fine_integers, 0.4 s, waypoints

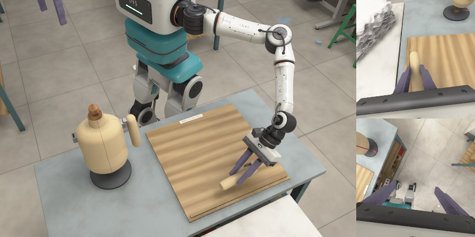R 411 -157 428, 0 0 -100, 0 -100 0, 128. L 283 677 81, 59 -15 -79, -25 -97 0, 31. Base. Camera 865 951 1078, -47 -46 -75, -70 71 0
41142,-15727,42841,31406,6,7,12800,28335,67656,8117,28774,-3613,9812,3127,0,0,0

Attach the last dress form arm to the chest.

41142,-15746,42841,31409,4,7,12800,36592,60938,18668,28718,-3588,9897,2132,2,1,0
